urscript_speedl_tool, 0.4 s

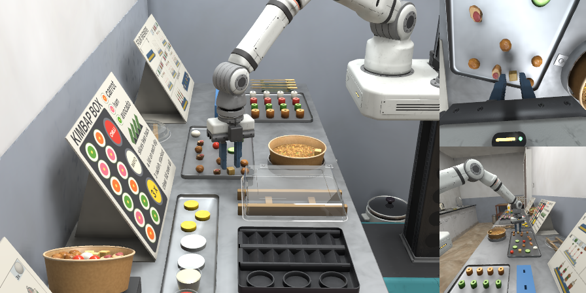R 25 630 1337, 0 100 0, 95 0 32, 25. Base. Camera 664, 0 40 92, 100 0 0

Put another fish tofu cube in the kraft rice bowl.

speedl(in_tool([-0.001, 0.001, 0.022, 0.00, 0.00, 0.00]), a=5)
rq_move(222)
set_base([0.000, 0.000, 0.000])
